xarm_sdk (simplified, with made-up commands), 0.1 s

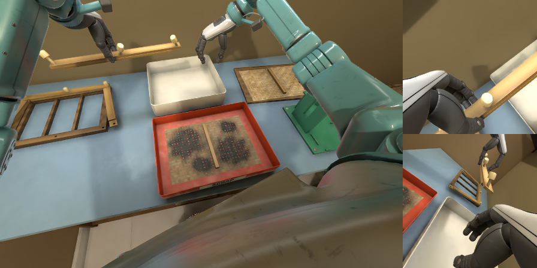R 605 -291 195, 4 6 -100, 42 91 7, 38, tips 15 20 125, 24 74 126, 6 73 125. L 648 23 269, 5 -7 -100, -99 13 -6, 24, tips 15 -27 124, 24 -66 125, 7 -66 125. Base. Head -26 57. Camera 138 -26 513, 49 -24 -84, -43 -90 0
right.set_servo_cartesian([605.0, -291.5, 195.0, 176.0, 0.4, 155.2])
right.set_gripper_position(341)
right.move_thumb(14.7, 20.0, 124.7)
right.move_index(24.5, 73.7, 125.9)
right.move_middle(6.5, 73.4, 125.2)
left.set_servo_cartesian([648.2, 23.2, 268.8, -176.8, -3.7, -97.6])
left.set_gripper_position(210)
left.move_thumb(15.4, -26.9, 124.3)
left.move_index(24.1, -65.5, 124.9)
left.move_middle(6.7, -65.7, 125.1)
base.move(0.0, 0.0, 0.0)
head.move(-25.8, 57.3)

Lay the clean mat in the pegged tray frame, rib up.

right.set_servo_cartesian([604.2, -294.5, 194.3, 175.9, 0.4, 155.2])
right.set_gripper_position(343)
right.move_thumb(14.9, 19.3, 124.7)
right.move_index(24.4, 73.7, 125.9)
right.move_middle(6.4, 73.4, 125.2)
left.set_servo_cartesian([647.4, 19.7, 269.6, -176.7, -3.5, -97.6])
left.set_gripper_position(81)
left.move_thumb(16.8, -44.9, 119.3)
left.move_index(22.6, -55.6, 122.0)
left.move_middle(5.8, -57.8, 122.4)
base.move(-7.0, -36.4, 0.8)
